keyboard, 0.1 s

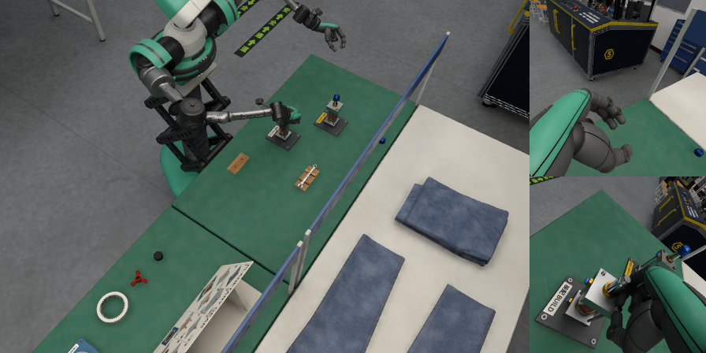R 119 1450 1214, 1 100 1, 59 -1 81, 0, tips 18 35 106, 19 55 107, 6 43 67, -10 42 60, -21 40 54. L 351 1304 1550, 42 67 -61, -82 -1 -58, 30, tips 15 -24 124, 24 -69 125, 6 -70 125, -10 -40 66, -21 -40 59. Base. Camera 1574, 1 84 55, 100 -2 0

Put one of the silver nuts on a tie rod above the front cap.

R> a1 s1 e8
